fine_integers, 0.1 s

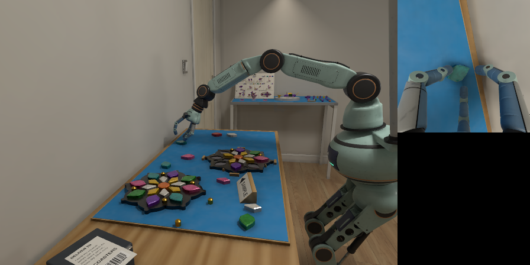R 765 -31 58, 49 16 -85, 68 -69 26, 50, tips 0 -33 146, 28 17 146, -29 17 147. Base. Camera 359 1228 433, 24 -94 -26, -97 -24 -3
76508,-3074,5770,27117,12118,8285,4959,0,-3261,14630,2816,1667,14620,-2850,1674,14683,0,0,0

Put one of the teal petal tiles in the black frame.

76946,-2927,5319,27050,12372,8305,5344,0,-3461,14630,3016,1767,14620,-3050,1774,14583,8,2,0
